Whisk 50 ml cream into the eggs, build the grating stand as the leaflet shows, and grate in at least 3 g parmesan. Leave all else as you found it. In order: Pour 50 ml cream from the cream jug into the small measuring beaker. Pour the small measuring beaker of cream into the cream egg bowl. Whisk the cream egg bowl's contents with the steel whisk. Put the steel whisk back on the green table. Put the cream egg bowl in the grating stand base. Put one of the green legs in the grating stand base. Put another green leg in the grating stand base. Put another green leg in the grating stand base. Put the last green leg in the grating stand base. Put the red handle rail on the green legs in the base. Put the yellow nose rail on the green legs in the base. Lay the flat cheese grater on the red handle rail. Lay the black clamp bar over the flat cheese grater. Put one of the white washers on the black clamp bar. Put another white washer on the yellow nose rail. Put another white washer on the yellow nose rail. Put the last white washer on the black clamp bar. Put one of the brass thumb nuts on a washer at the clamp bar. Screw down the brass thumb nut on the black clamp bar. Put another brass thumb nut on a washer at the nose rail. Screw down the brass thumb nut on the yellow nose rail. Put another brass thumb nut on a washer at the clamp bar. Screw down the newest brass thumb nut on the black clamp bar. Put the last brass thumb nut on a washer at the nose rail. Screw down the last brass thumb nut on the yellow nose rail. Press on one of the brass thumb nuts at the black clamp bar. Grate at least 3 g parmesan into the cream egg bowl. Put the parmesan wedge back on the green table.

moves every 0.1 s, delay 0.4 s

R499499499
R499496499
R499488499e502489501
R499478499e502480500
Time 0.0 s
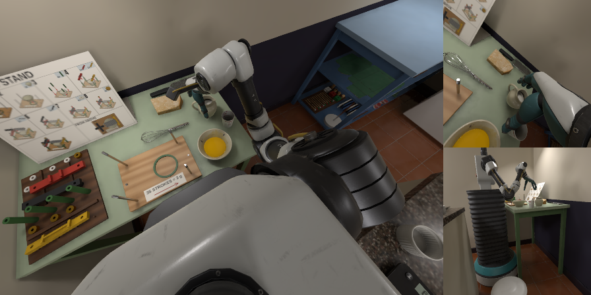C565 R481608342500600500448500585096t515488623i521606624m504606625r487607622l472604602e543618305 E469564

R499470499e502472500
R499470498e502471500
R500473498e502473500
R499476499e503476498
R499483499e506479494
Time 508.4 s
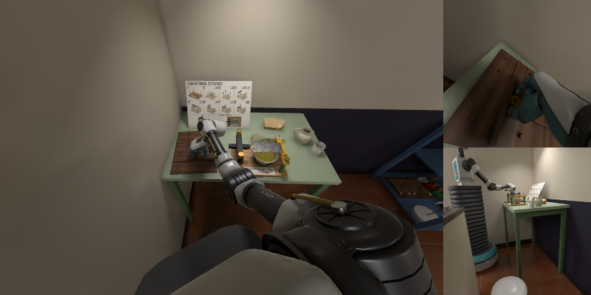C549 R469667379500600500400500503021t515522624i515571625m507544574r490540566l479540559e516613306 E474549

Rt500505500i500495500
Rt500501500i501495500
Rt501504499i501496499m500500499
Rt501508498i501492498m500500497r500501498l500500498
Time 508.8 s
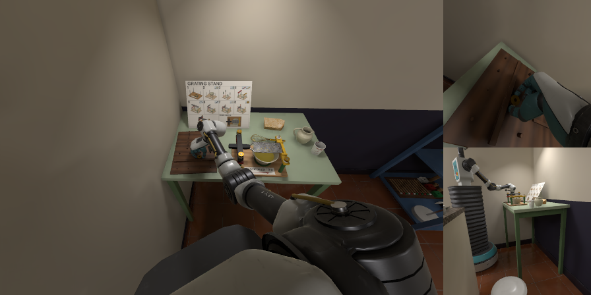C549 R469667379500600500400500503013t515527625i515565625m507544574r490540566l479540559e516613306 E474549

Rt501513496i501490496r500500497
Rt501512497m500500497r500500497l501500497
Rt501513497i502488497m500500497r500500497
Ri502488497m500500497r500500497l501501498
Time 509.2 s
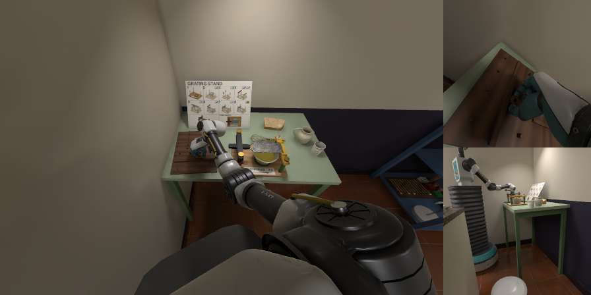C549 R469667379500600500400500503012t515527625i516563626m507544574r490540566l479540559e516613306 E474549

Rm500500497r500500497l500500498
hold
Rm500500497r500500497l500500498
hold
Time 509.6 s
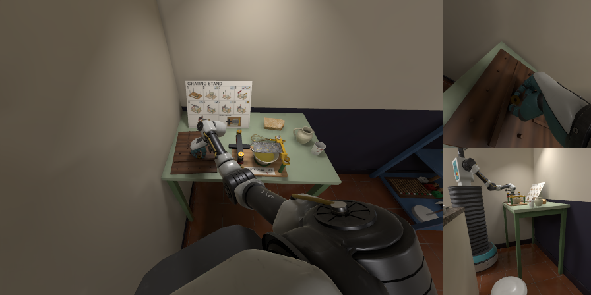C549 R469667379500600500400500503010t515528624i515563626m507544569r490540562l479540556e516613306 E474549

R499498498t502512497m500500497r500501498l500501498
hold
Rm500500497r499501498l500501498
hold
hold
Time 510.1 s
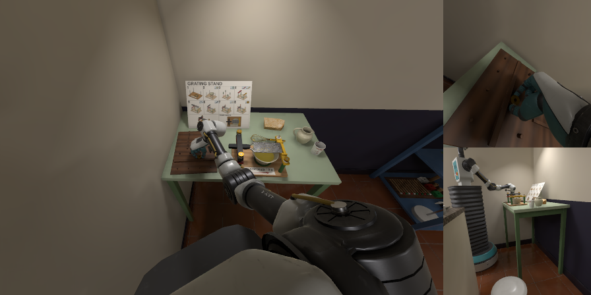C549 R469667379500600500400500503010t515528624i515563626m507544565r491540558l479541553e516613306 E474549

R500489498m500501499r500502499
R502480499
R506471502498500499500
R512467506495501497500
R518461511494502495500
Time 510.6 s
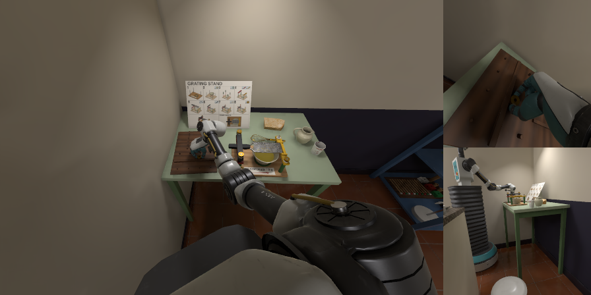C549 R469667379500600500400500503010t515528624i515563626m507544563r490541556l478541551e516613306 E474549

R521460513495503493500
R516471510
R507485503
R501496499
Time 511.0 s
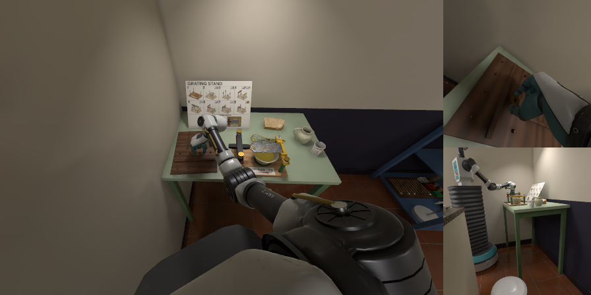C549 R472657380502600496400502504011t515528624i515563626m507545562r490543556l478541551e517610310 E474549

hold
hold
B502497498
B507488492
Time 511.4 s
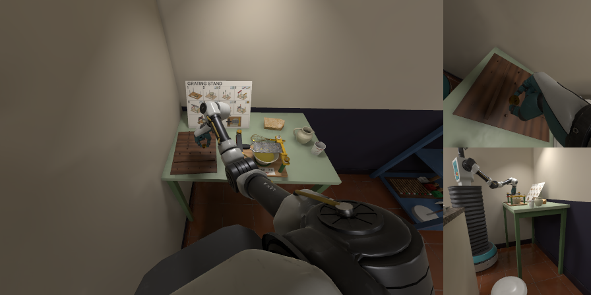C549 R477648383507599493400508506011t515528624i515563626m507545562r490543556l478541551e518607313 E474549

B514475485
B520462478
B525452472
B529446468
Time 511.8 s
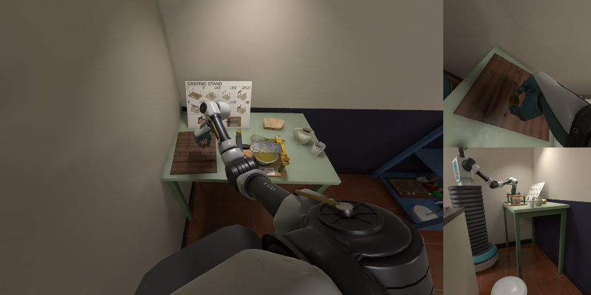C549 R478648384508599493400508506011t515528624i515563626m507545562r490543556l478541551e519607314 E474549

B530444466
B529446467
B525453471
B521462477
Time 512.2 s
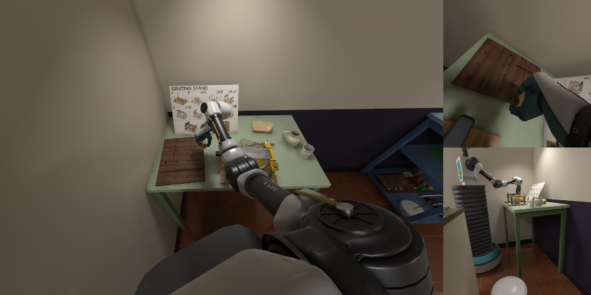C549 R478648384508599493400508506011t515528624i515563626m507545562r490543556l478541551e517607312 E474549

Rt503512497 B514474484
B507487492
hold
hold
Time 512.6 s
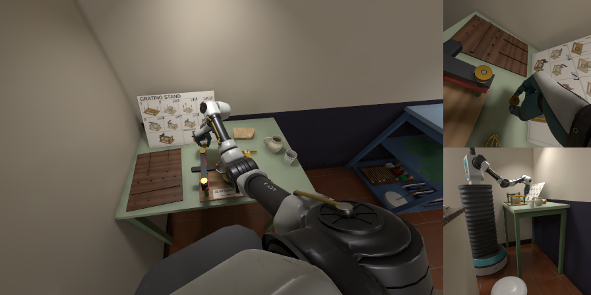C549 R477648382507599493400508506011t515528624i515563626m507545562r490543556l478541551e517607311 E474549

hold
hold
hold
hold
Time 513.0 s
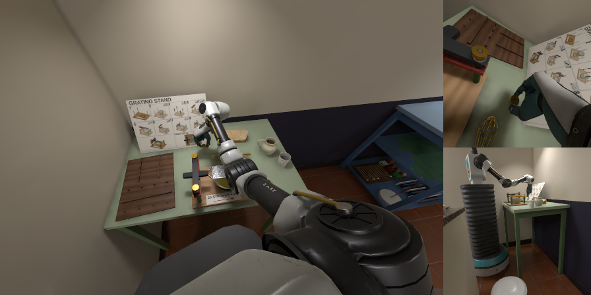C549 R476648382508599493400508506011t516528624i515563626m507545562r490543556l478541551e517608312 E474549

hold
hold
hold
hold
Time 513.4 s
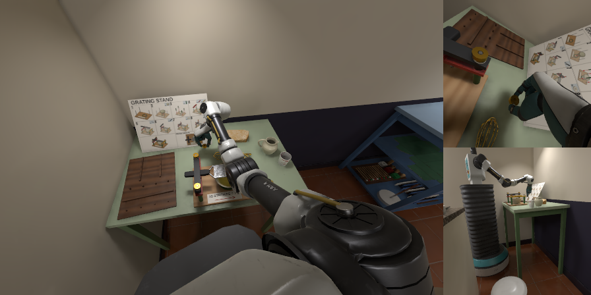C549 R477648384507599493400508506011t516528624i515563626m507545562r490543556l478541551e518607313 E474549

hold
R517491492501497501500
R534484485502495502500
R548480479502493503500t500512497
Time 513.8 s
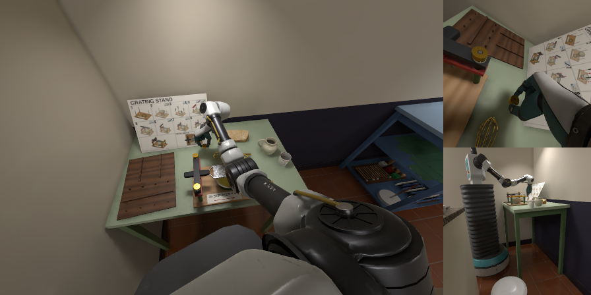C549 R477648383508599493400508506011t516528624i515563626m507545562r490543556l478541551e518607313 E474549

R550480477502494503500
R549480477501494502500
R549480477501495502500
R548481477501495502500
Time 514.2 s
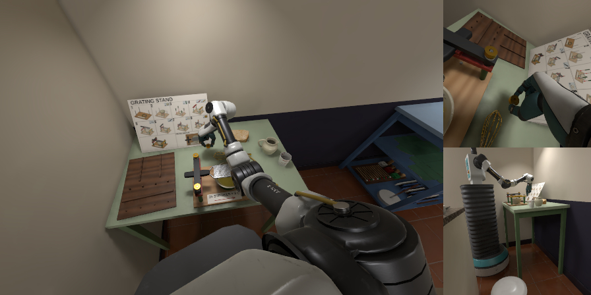C549 R485645380506600495400506502011t516528624i515563626m507545562r490543556l478541551e523610311 E474549

R549482478501495502500
R545485479501495502500
R541488481501495502500
R533495484500495502500
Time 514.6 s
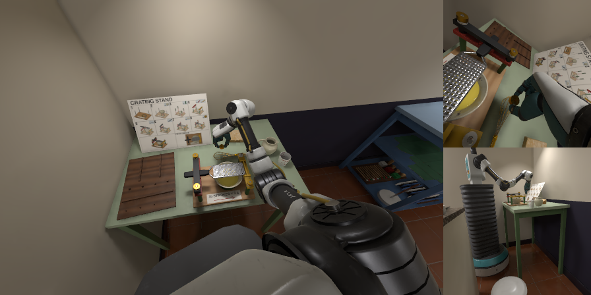C549 R505638372503600498400503494011t515528624i515563626m507545562r490543556l478541551e549616307 E474549

R525500487500495502500
R513502492
hold
hold
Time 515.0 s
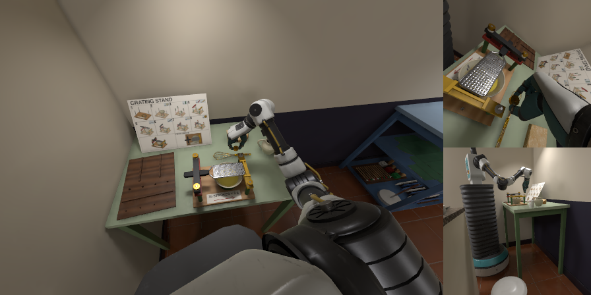C549 R519634366501600500401501488011t515528624i515563626m507545562r490543556l478541551e567613304 E474549

R499498500
hold
hold
hold
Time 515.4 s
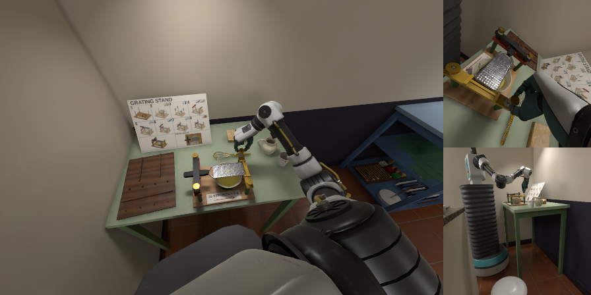C549 R524635363500600500401500485011t515528624i515563626m507545562r490543556l478541551e578609301 E474549

R500499500
hold
hold
R499498499
hold
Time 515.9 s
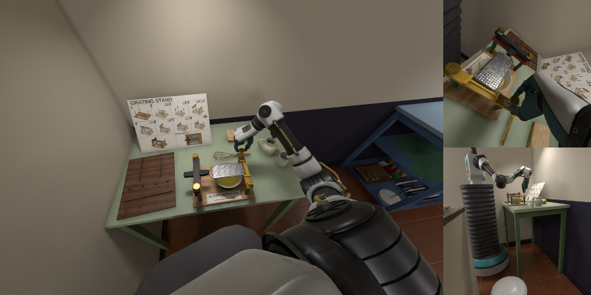C549 R524635364500600500401500485011t515528624i515563626m507545562r490543556l478541551e578609301 E474549

hold
R499502498
R498505498t502512497
hold
R499501499
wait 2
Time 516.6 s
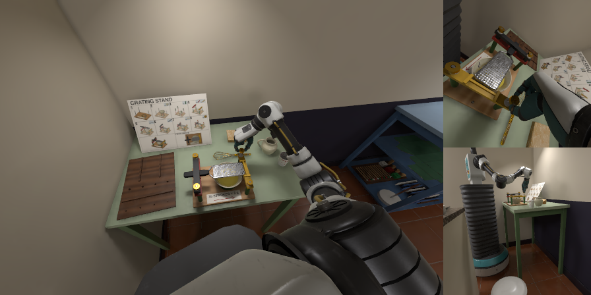C549 R524635364500600500401500485011t515528624i515563626m507545562r490543556l478541551e578609301 E474549

R500500499
R500502499
R500504499
R499505499
R499505499
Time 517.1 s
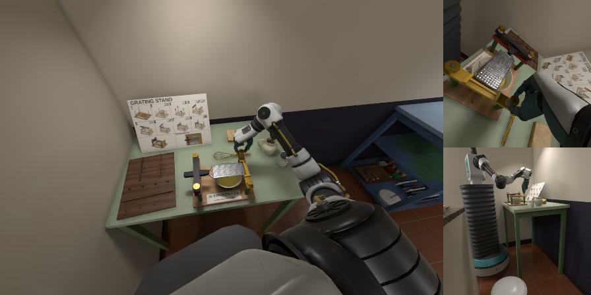C549 R524636364500600500401500485011t515528624i515563626m507545562r490543556l478541551e578610301 E474549

R499503499
hold
R500499499
hold
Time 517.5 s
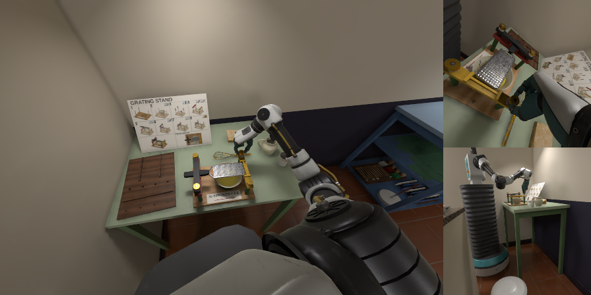C549 R524639364500600500401500485011t515528624i515563626m507545562r490543556l478541551e577611300 E474549

hold
Rt501507498i501493498
Rt500501500i500499500
Rt500498500i500502500
Rt500496500i500503500
Rt500492500i500507500m500499502r500499501l500499501
Rt500495500i500507499m500499506r500497503l501498503
Ri500504500m499500507r500498506l501498505
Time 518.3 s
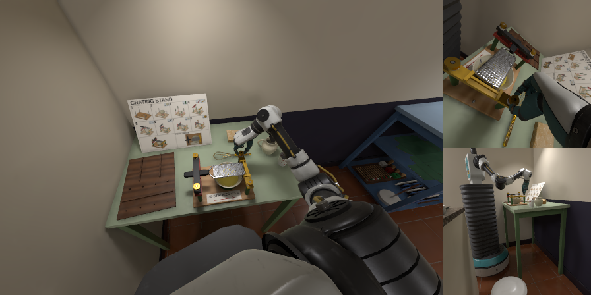C549 R524639364500600500401500485011t516529624i515564626m507545562r490543556l478541551e577611300 E474549

Ri500501500m499500506
Rm500500506r500500503
Rm500499504r500500502l500500502
Rm500499503r500500502
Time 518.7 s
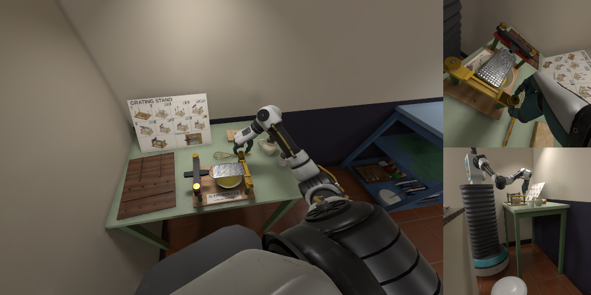C549 R524639364500600500401500485021t515522624i515572625m507544566r490541558l478540553e577611300 E474549

Rm500500502r500500502l500500502
Rr500500502
Rr500500502l500500502
Rr500500502
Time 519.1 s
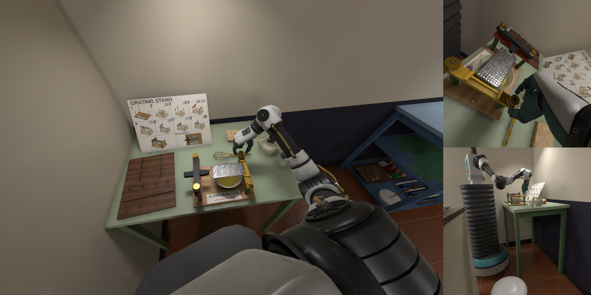C549 R524639364500600500401500485021t515522624i515572626m506544572r490540562l479539556e577611300 E474549

hold
R498499499
hold
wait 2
R503497499
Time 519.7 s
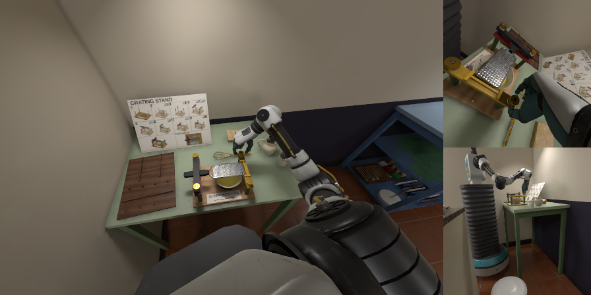C549 R524639364500600500401500485021t515522624i515572626m506544574r490540566l478539559e577611300 E474549

R507496500
R510497507
R511498514
R516498514
R521498506i500495499
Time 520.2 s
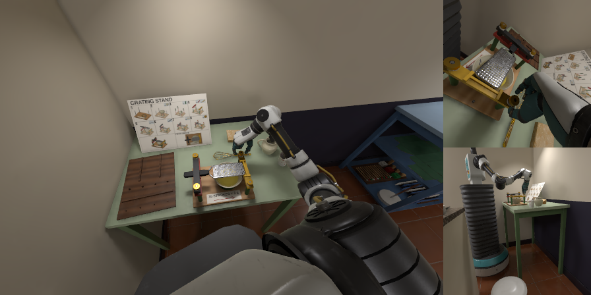C549 R525639364500600500401500485021t515522624i515572626m506544574r490540566l478539559e578610300 E474549

R522499493i500494499
R516499481i501493499
R503499474i502493499
R490499473500499500500
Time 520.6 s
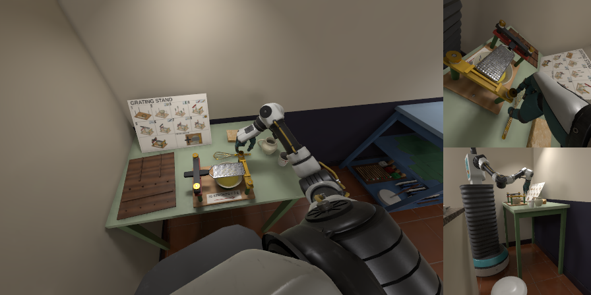C549 R529639368499600500401499485023t515522624i515576626m506544574r490540566l478539559e578608302 E474549

R479499485
R475499499i500502501
R480499514i499503501
R489499522i499505501
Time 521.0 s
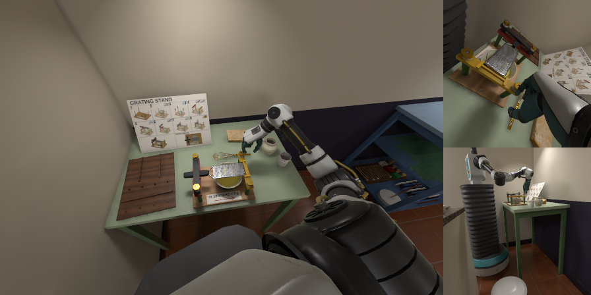C549 R534639362500600500401500485019t515522624i515568625m506544574r490540566l478539559e589603296 E474549

R504499524i498505500
R515500518
R523499505i499498500
R522498492i500496500
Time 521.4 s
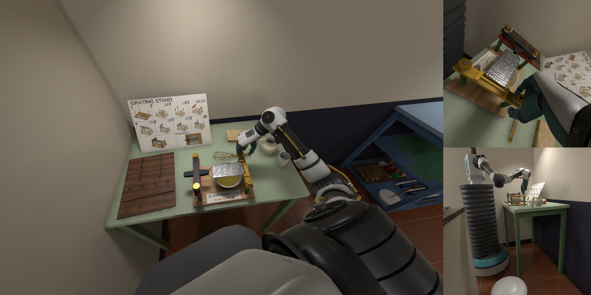C549 R527639363499600500401499484020t515522624i516571626m506544574r490540566l478539559e579609300 E474549

R514498481i501495500
R503499474
R488499475i501498500
R478499484
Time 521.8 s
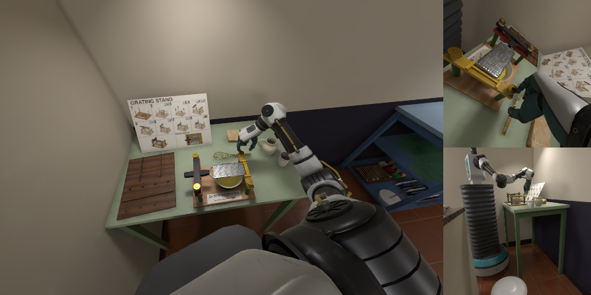C549 R532639368499600500401499485023t515522624i513576626m506544574r490540566l478539559e583606300 E474549

R476499500i500503500
R479499513i499505501
R490499522i499506501
R502499525i498505500
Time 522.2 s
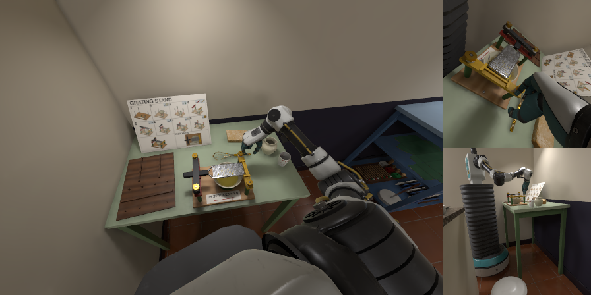C549 R533639362500600500401500485019t515522624i515568625m506544574r490540566l478539559e588603297 E474549

R515499518
R523499507i499497499
R522498492
R515498480i500495500
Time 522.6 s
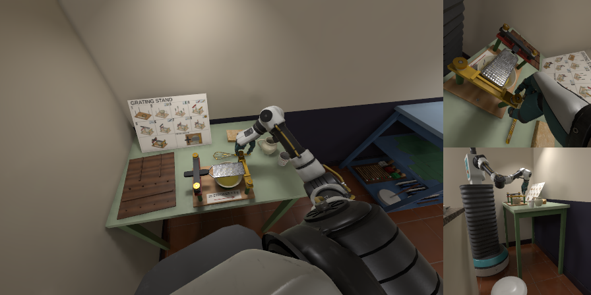C549 R527639365499600500401499484022t515522624i515574626m506544574r490540566l478539559e578609302 E474549

R501498474i501495500
R488498475
R478499486
R475499499
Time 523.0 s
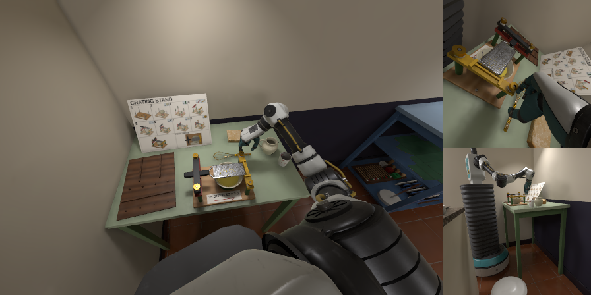C549 R534639367500600500401500485022t515522624i514574625m506544574r490540566l478539559e586604299 E474549

R480499513i500505501
R489499522i499505501
R503499525i499504501
R515499519i499499500
